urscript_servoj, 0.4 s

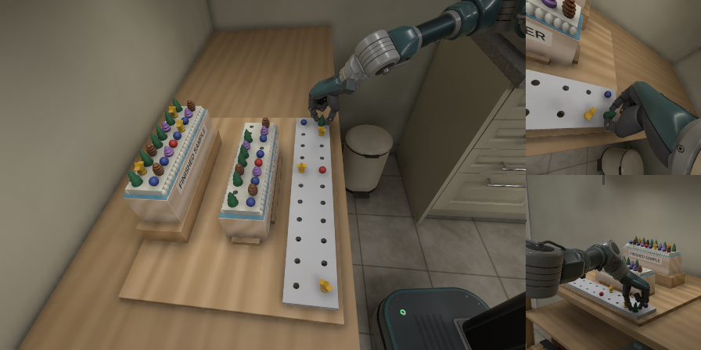R joints 109 101 -119 119 -132 63 -116, 422 -463 47, 1 0 -100, 83 -56 1, 8, tips 16 29 124, 15 61 125, 7 43 74, -10 40 66, -21 39 59. Torso joints 669. Camera 549 146 518, 7 -66 -75, -100 1 -10
servoj([1.9042, 1.7585, -2.0726, 2.0854, -2.2981, 1.1032, -2.0214])
rq_move(234)
set_thumb([0.016, 0.029, 0.124])
set_index([0.015, 0.061, 0.125])
set_middle([0.007, 0.043, 0.074])
set_ring([-0.010, 0.040, 0.066])
set_little([-0.021, 0.039, 0.059])
set_torso([0.669])

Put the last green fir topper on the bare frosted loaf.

rq_move(255)
set_thumb([0.015, 0.034, 0.123])
set_index([0.016, 0.056, 0.124])
set_middle([0.007, 0.043, 0.072])
set_ring([-0.010, 0.040, 0.064])
set_little([-0.021, 0.039, 0.058])
